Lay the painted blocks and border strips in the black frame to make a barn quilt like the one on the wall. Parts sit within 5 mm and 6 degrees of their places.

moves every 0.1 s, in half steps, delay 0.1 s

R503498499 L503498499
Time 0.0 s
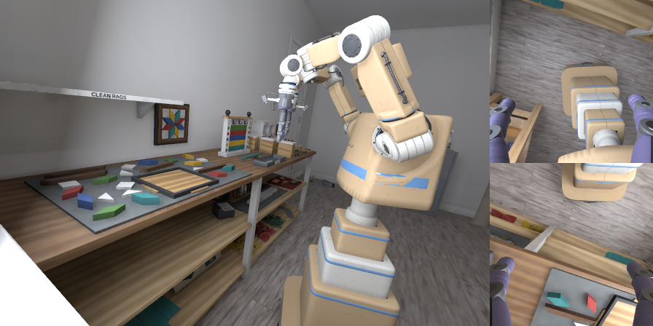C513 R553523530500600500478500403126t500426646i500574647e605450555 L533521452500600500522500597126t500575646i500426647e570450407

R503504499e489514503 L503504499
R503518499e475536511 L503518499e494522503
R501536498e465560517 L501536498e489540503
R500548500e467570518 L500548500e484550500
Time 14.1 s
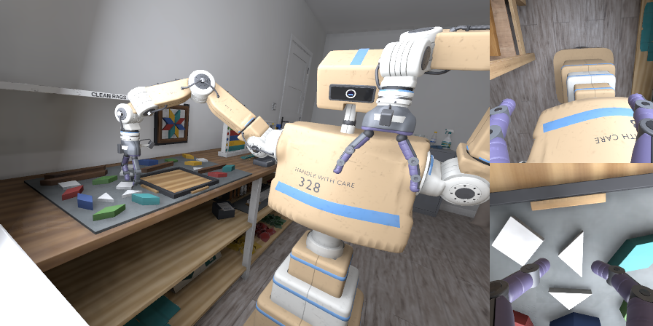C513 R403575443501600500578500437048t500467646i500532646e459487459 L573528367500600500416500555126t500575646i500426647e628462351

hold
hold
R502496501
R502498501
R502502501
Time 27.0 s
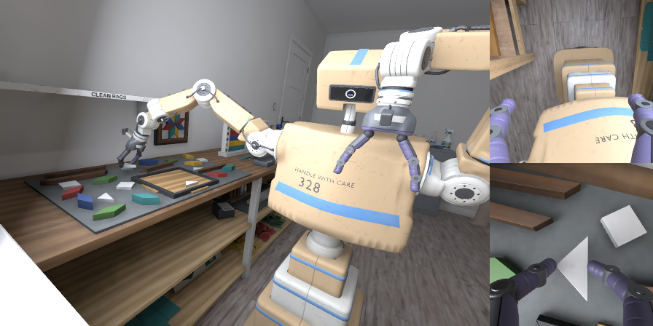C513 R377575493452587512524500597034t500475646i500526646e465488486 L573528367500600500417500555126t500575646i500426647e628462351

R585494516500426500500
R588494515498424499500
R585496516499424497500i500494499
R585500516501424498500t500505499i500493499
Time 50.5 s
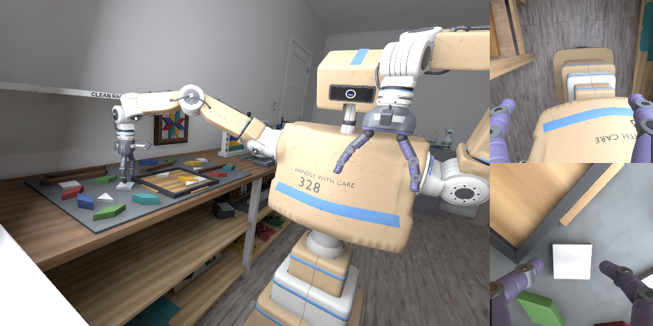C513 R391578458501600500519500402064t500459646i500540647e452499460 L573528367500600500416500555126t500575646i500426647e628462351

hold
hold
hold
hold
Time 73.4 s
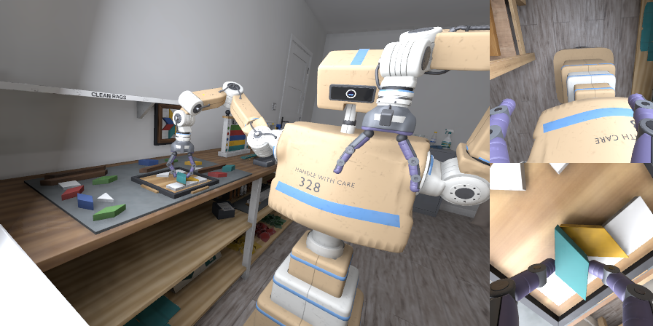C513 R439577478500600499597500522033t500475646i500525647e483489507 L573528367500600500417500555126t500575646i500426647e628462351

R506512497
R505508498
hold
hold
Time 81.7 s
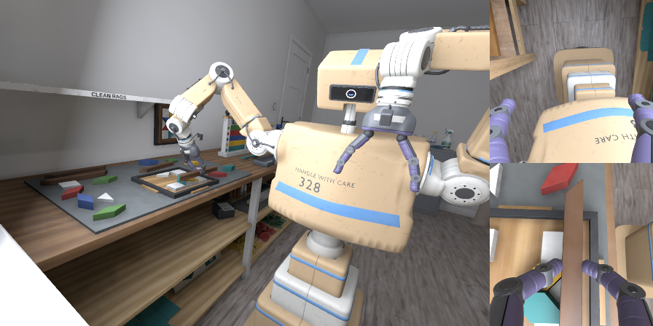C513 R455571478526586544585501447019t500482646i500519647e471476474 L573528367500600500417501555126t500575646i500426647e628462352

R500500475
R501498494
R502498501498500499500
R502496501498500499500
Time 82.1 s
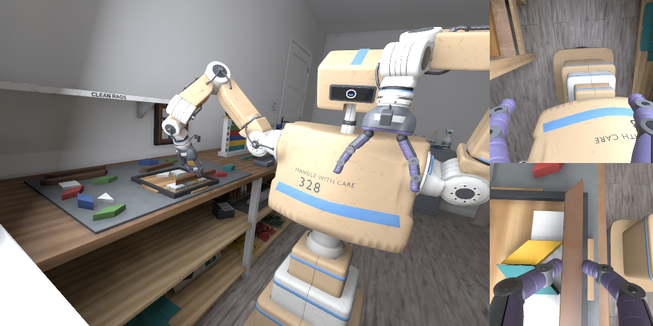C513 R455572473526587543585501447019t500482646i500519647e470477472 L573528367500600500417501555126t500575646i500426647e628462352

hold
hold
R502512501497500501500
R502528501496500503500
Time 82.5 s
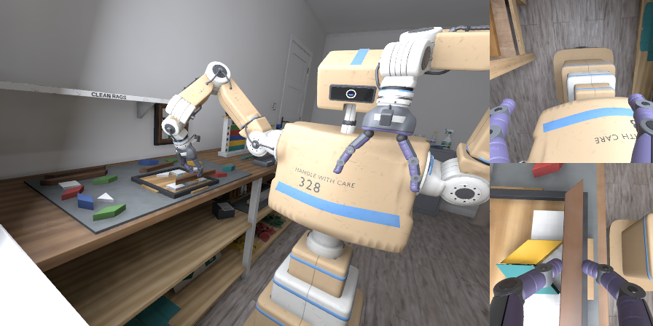C513 R455572473526587542585500447019t500482646i500519647e469477473 L573528367500600500416500555126t500575646i500426647e628462351

R502536501
R502532501
R503520499
R504510500
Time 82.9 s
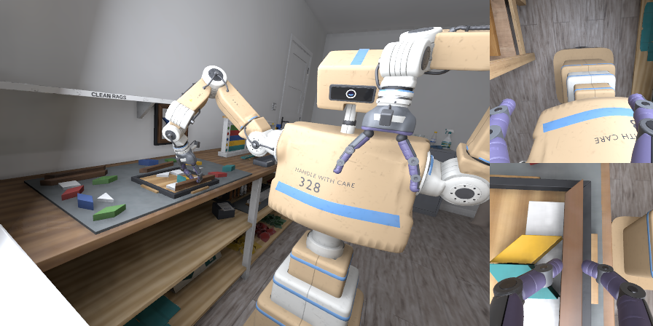C513 R454579473526587541585500447019t500482646i500519647e466481474 L573528367500600500416500555126t500575646i500426647e628462351

hold
hold
hold
Rt500503499i500495498
R502496501t500499500i500499500
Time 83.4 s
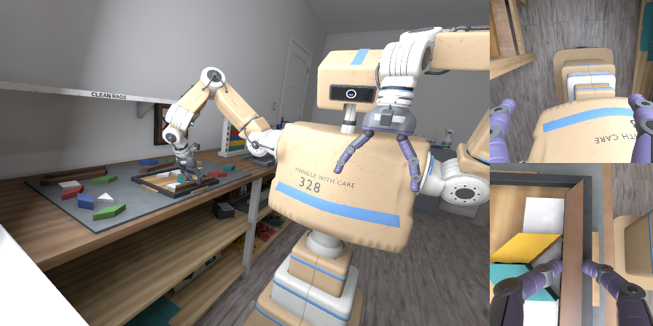C513 R455580473525588541585500447020t500483646i500519647e466481474 L573528367500600500416500555126t500575646i500426647e628462351

R502494501t500498500i500502500
R502490501t500496500i500504500
R504482500t500490500i500510500
R503476502t500486500i500513500
R502474505t500489500i500510500
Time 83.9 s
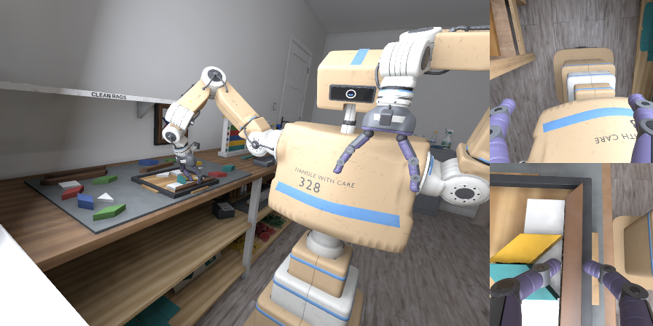C513 R455578473525588541585500447033t500475646i500525647e467480475 L573528367500600500417500555126t500575646i500426647e628462351

R500474516499500502500i500505499
R496482539496500503500
R490488566494498503500
R485492592493498505500
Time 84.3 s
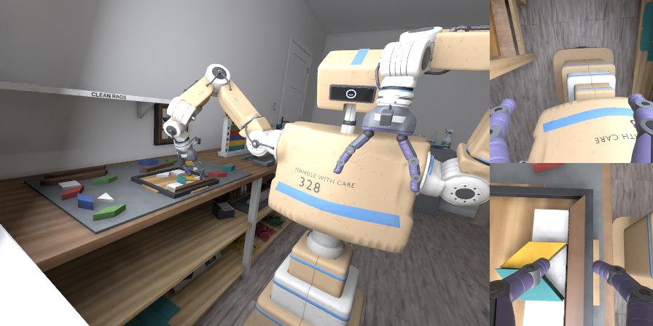C513 R454574478525589539585500447048t500467646i500532646e472478480 L573528367500600500417500555126t500575646i500426647e628462351

R482492614492498507500
R481492623489498508500
R480494624489496508500
R479496626492496507500
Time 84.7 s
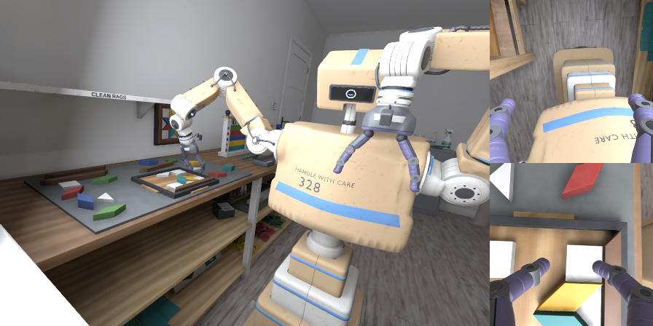C513 R449573501521593532586499448048t500467646i500532646e480478493 L573528367500600500416500555126t500575646i500426647e628462351

R478498625492496507500
R478504625491498508500
R479510623491498508500
R483516603493496508500
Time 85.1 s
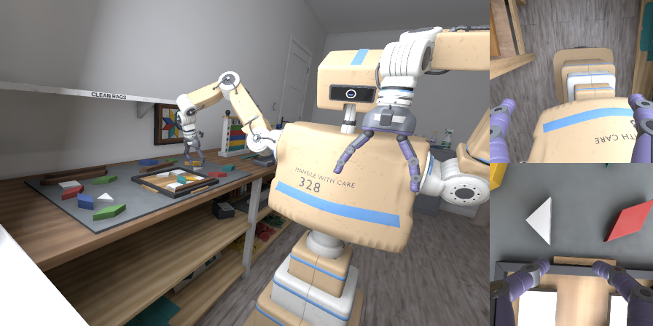C513 R444575527516596525586498450048t500467646i500532646e482483500 L573528367500600500416500555126t500575646i500426647e628462351

R489516576
R494510543500498504500
hold
hold
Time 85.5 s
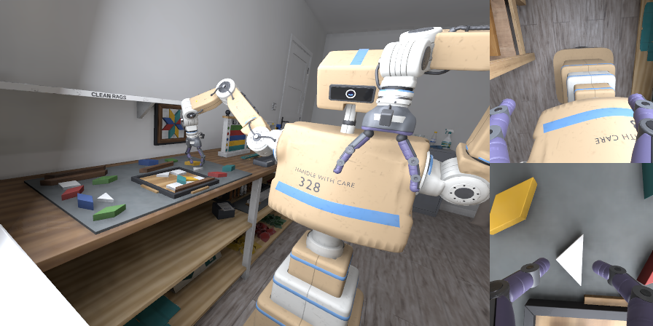C513 R442578540513597522587499451049t500467646i500532646e481487503 L573528367500600500417500555126t500575646i500426647e628462351

hold
R500506500
R500518500
R503524499
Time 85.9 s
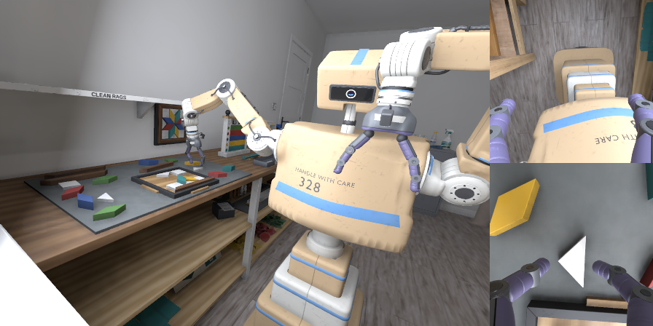C513 R442579540513597522587500451049t500467646i500532646e480488504 L573528367500600500417500555126t500575646i500426647e628462351

R503526499
R503520499
R502512501
R503504502
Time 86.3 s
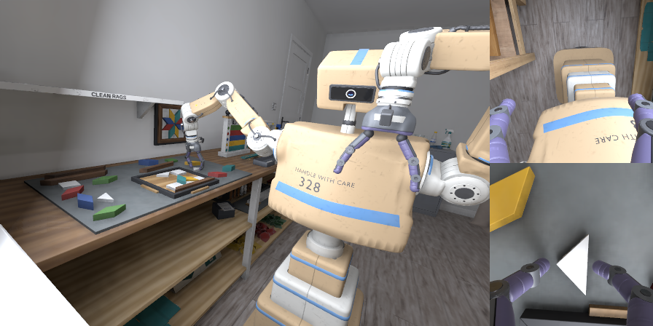C513 R442584540513597522587500451049t500467646i500532646e479490505 L573528367500600500417500555126t500575646i500426647e628462351

hold
hold
Rt500505499i500495500
hold
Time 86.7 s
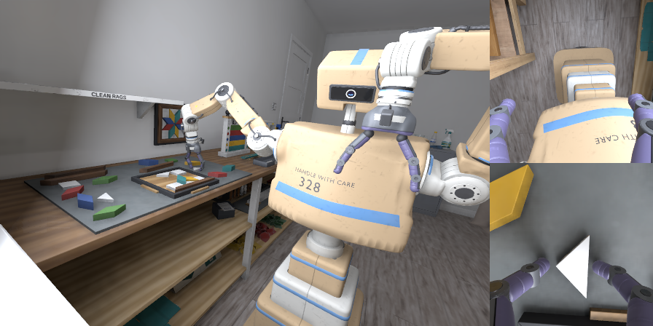C513 R442585540512597522587500451047t500467646i500532646e479490505 L573528367500600500416500555126t500575646i500426647e628462351

Rt500505500
Rt500504500i500495500
Rt500504500i500496500
Rt500505500i500496500
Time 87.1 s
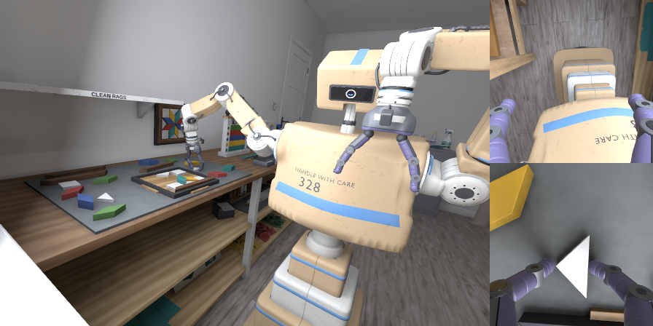C513 R442585540512597522587500451035t500474646i500526646e479490505 L573528367500600500416500555126t500575646i500426647e628462351

Rt500499500i500499500
Rt500502500i500495499
R503496499t500503499i500493498
R503484499t500505499
R503468499t500505499
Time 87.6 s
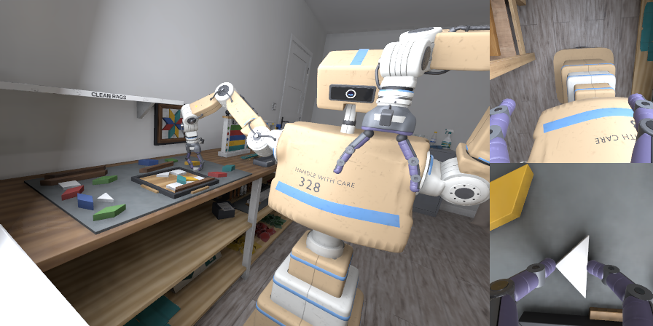C513 R442584540512597522587500451034t500474646i500525646e480489505 L573528367500600500417500555126t500575646i500426647e628462351

R500446496500504500500i500494499
R498434487500510500500
R493450468500522500500
R486478448500536500500
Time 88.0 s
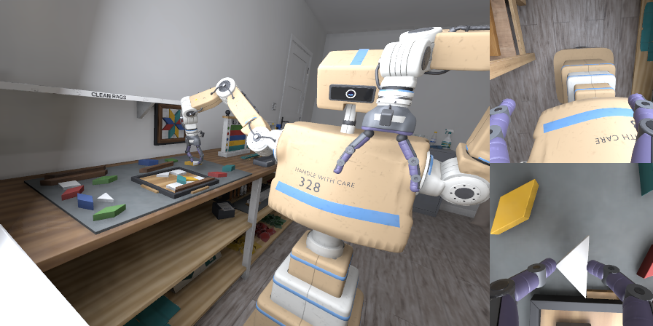C513 R441573537514597522583500445033t500474646i500525646e480485501 L573528367500600500416500555126t500575646i500426647e628462351

R479494424500554500500
R472494406500566500500
R473494397498570499500e451514461
R471496396498572499500e454508451
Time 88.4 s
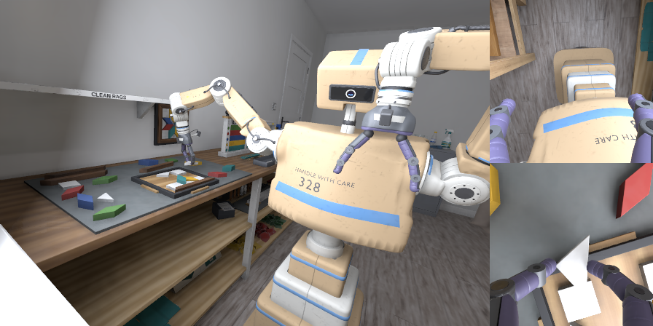C513 R435572518522597514552501415033t500475646i500525646e472487495 L573528367500600500416501555126t500575646i500426647e628462351

R472496399498572499500e460508452
R472498399498570499500e470512460
R472498399499572502500e476510470
R473500397499572502500e481510478
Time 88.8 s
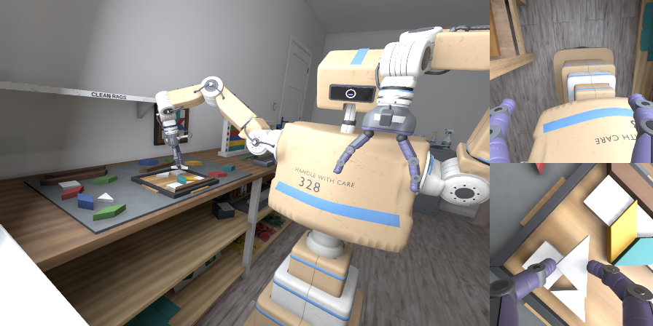C513 R429573497526596502503501400033t500475646i500525646e465488486 L573528367500600500417500555126t500575646i500426647e628462351

R475500398497572501500e484512484
R475502401497570501500e484516491
R478502417499560502500e488514498
R484502438499544502500e493510501
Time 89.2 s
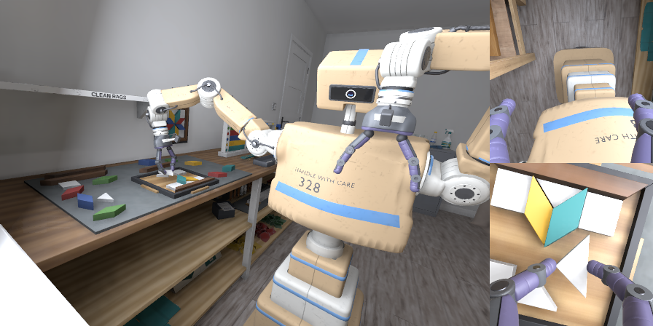C513 R423573477524597490457501410033t500475646i500525646e463490484 L573528367500600500416500555126t500575646i500426647e628462351

R492500466497524501500
hold
R503496499499502502500
hold
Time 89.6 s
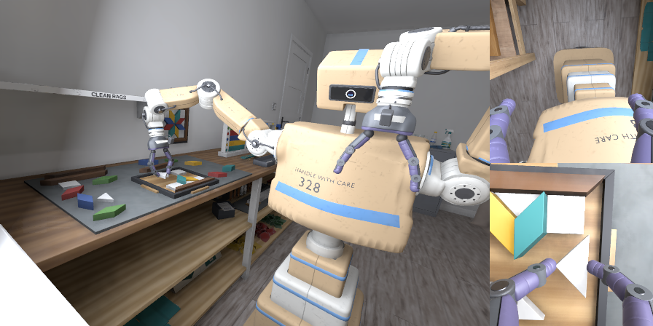C513 R422574472522597487447500415033t500475646i500525646e462491484 L573528367500600500417500555126t500575646i500426647e628462351

hold
R502518501
R502538501499498502500
R502536501
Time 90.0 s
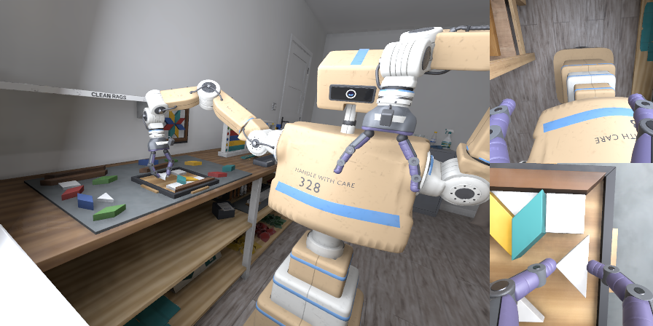C513 R422578472522597486447500415033t500475646i500525646e462493486 L573528367500600500416500555126t500575646i500426647e628462351

R503520502
R503512502
R504512500
hold
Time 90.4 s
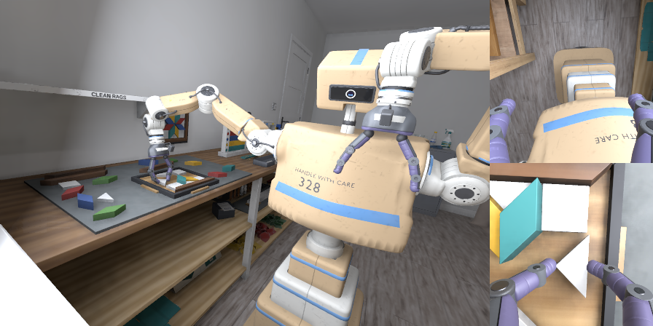C513 R422582472522597486448500415033t500475646i500525646e461496488 L573528367500600500416500555126t500575646i500426647e628462351

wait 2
Rt500503499i500495499
Rt500501500i500498500
R502494501t500499500i500501500
R502490501t500497500i500503500
R503482499t500495500i500505500
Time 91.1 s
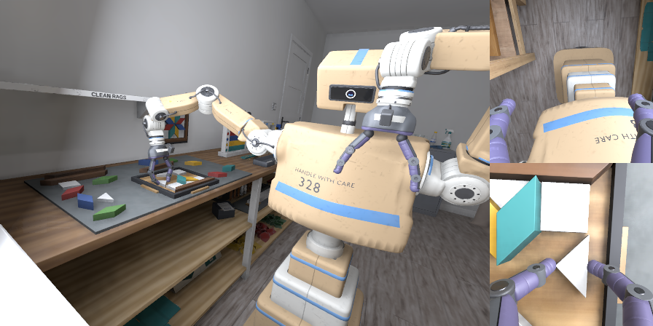C513 R422582472522597486448500415036t500473646i500526647e461496488 L573528367500600500416500555126t500575646i500426647e628462351

R504474500t500494500i500506500
R509462505
R514454512498498499500
R526464526497494496500
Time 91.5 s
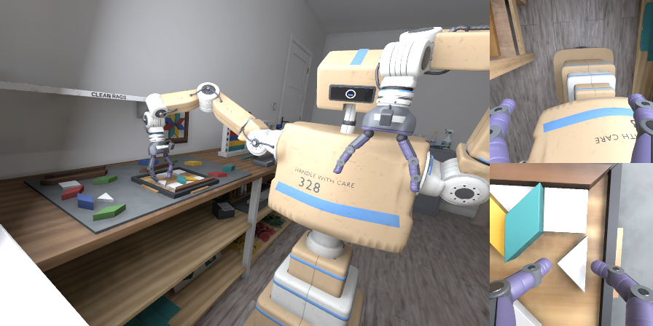C513 R422577473521597486448500415047t500468646i500532647e463492487 L573528367500600500417501555126t500575646i500426647e628462351

R541484541498492495500
R561494559498488492500
R573494574496484491500
R579494579494482490500
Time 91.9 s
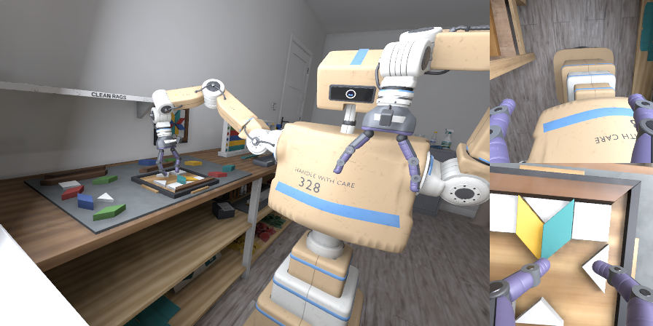C513 R432574482526595486454500411048t500467646i500532647e469489493 L573528367500600500417500555126t500575646i500426647e628462351

R580494582495482488500
R579496579498482487500
R578498578498482487500
R579500579498482487500
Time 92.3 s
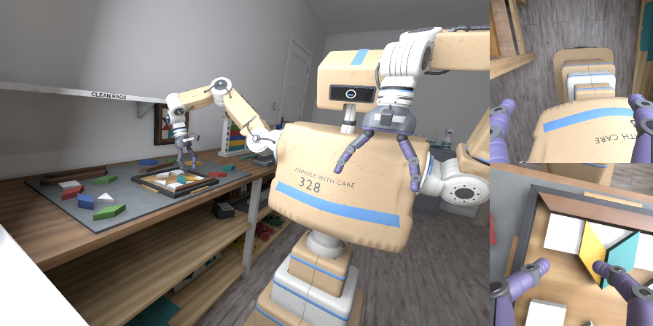C513 R448573499535593487466500406048t500467646i500532647e476485498 L573528367500600500416500555126t500575646i500426647e628462351

R579500579498484487500
R579504579498482487500
R576506577499482490500
R564508566499486490500
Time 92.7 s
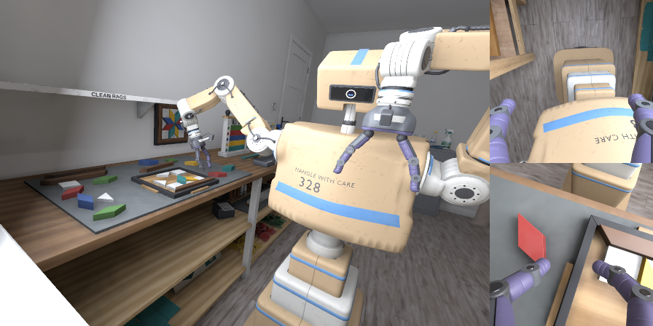C513 R464574515545589489477499403048t500467646i500532647e480484500 L573528367500600500416500555126t500575646i500426647e628462351

R549508548499490493500
R526506526
R511500509
R504498500503498499500
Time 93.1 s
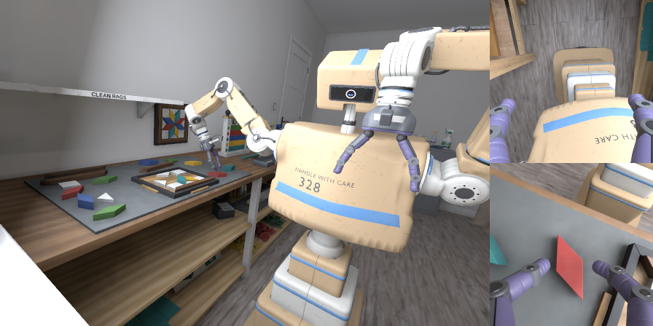C513 R472576524549587491483499401048t500467646i500532647e480485501 L573528367500600500416500555126t500575646i500426647e628462351

R503496499
hold
R502498501
R502502501
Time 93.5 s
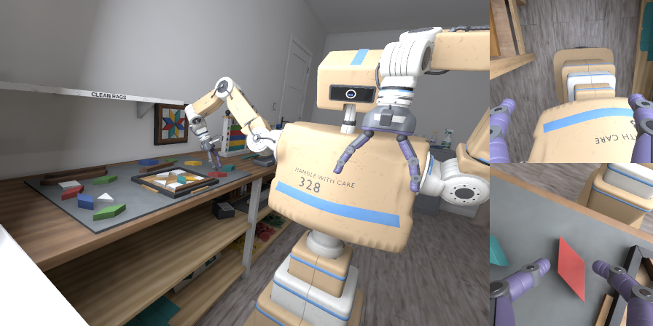C513 R473576524549587492484500401048t500467646i500532647e480485501 L573528367500600500416500555126t500575646i500426647e628462351

R500510500
R500522500
R502530501
R503528499
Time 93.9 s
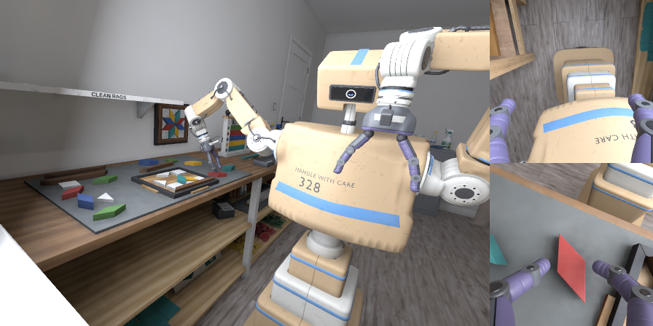C513 R472579524549587492484500401048t500467646i500532647e479487503 L573528367500600500417500555126t500575646i500426647e628462351

R503518499500500500500
R503506499
hold
hold
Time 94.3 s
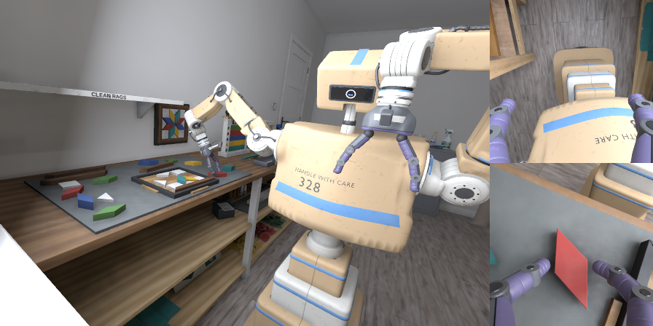C513 R472583524549587492484500401048t500467646i500532647e479489504 L573528367500600500416500555126t500575646i500426647e628462351

R503498502t500505500i500495500
hold
Rt500505500i500495500
Rt500505500i500495500
Rt500505500i500495500
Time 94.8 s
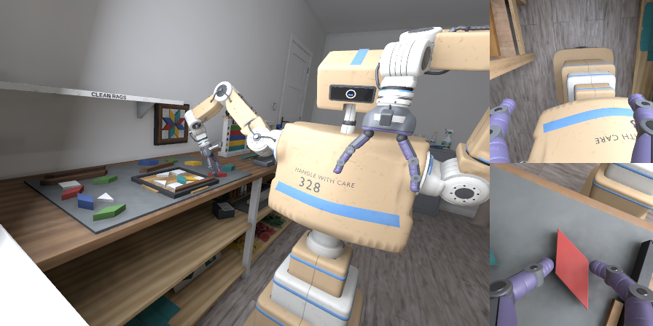C513 R472583524549587492484500401038t500472646i500528647e479489504 L573528367500600500416500555126t500575646i500426647e628462351

Rt500505500i500495500
Rt500502499i500496499
Rt500505498i500491497
hold
R502494501t500507498i500491497
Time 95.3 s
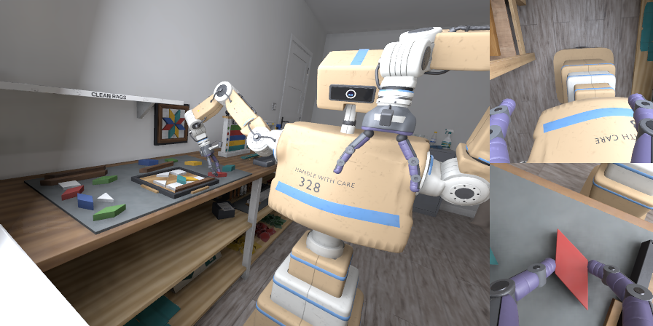C513 R472583524549587492484500401033t500474646i500525646e479489504 L573528367500600500416500555126t500575646i500426647e628462351

R502484501i500492498
R501468498
R498446495498496499500
R492434489498492499500
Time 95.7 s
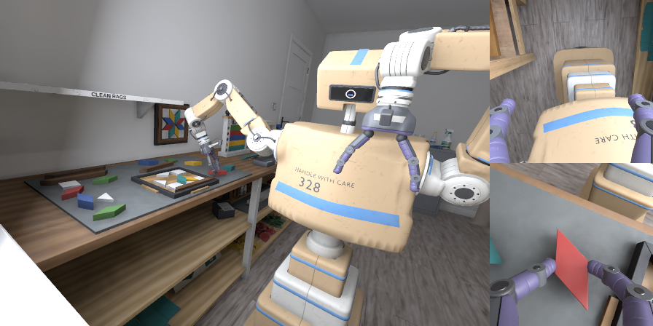C513 R472577524549587492485500401033t500475646i500525646e479486501 L573528367500600500416500555126t500575646i500426647e628462351

R479452472500482500500
R463478452500468500500
R443492431500454500500
R430494417500444500500
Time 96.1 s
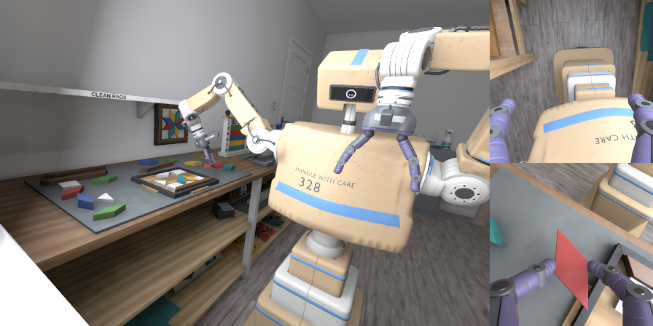C513 R464571515550587503506500400033t500475646i500525646e475481492 L573528367500600500416501555126t500575646i500426647e628462351

R427494410500440500500
R426494408497438501500
R426498408497438501500
R426500408497438501500
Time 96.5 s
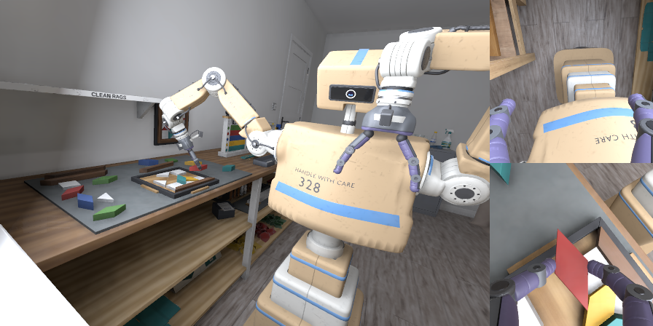C513 R448571496544586525549500413033t500475646i500525646e467480475 L573528367500600500417501555126t500575646i500426647e628462351

R427500410499440502500e467514420
R427500413499440502500e472520424
R441502425497448501500e477522439
R458502444497462501500e484518454
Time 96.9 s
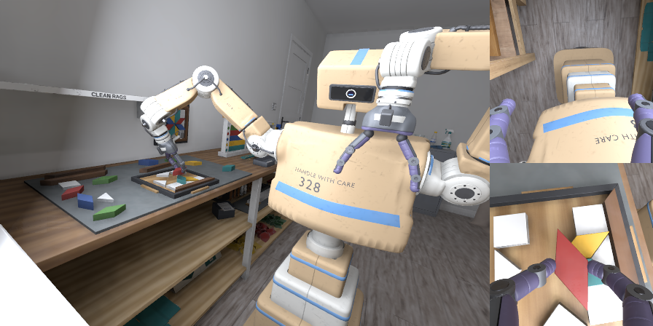C513 R433572479531586540580500440033t500475646i500525646e462483459 L573528366500600500417500555126t500575646i500426647e628462351

R476498470499478502500
R493496492
hold
hold
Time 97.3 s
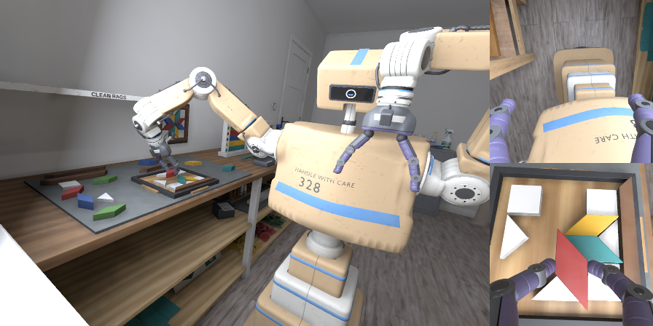C513 R429572475527586543585500448033t500475646i500525646e461484456 L573528367500600500417500555126t500575646i500426647e628462351

R502504501
R502510501
R503512502499500502500
R503510502
